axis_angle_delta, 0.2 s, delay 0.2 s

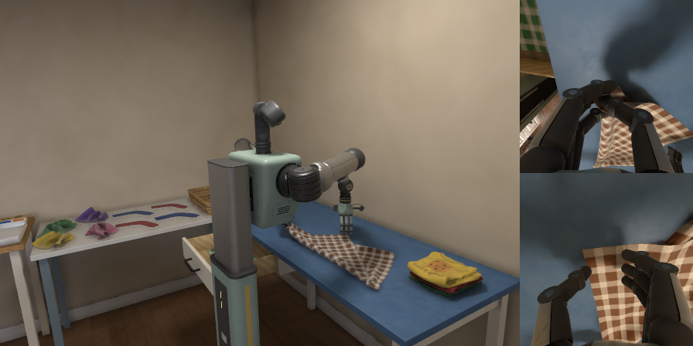R 569 66 886, -4 -2 -100, -58 -81 3, 45, tips 0 -32 145, 23 31 147, 0 31 147, -23 31 147. L 333 251 917, -11 -14 -98, 99 -1 -11, 0, tips 0 -2 140, 23 6 141, 0 -13 149, -23 4 142. Base. Camera -656 -1152 1559, 50 84 -21, 85 -52 -5

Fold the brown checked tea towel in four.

right position: -0.2 0.2 -1.4; gripper: 4.8; thumb: 0.0 -0.2 0.0; index: 0.0 0.2 0.0; middle: 0.0 0.2 0.0; ring: 0.0 0.2 0.0
left position: 0.0 0.0 0.0; rotation: 0.99 0.16 0.03 0.1; thumb: 0.0 -1.2 -0.7; index: 0.0 0.0 0.0; middle: 0.0 2.0 -0.8; ring: 0.0 0.2 -0.1
base: 0.0 0.0 0.0
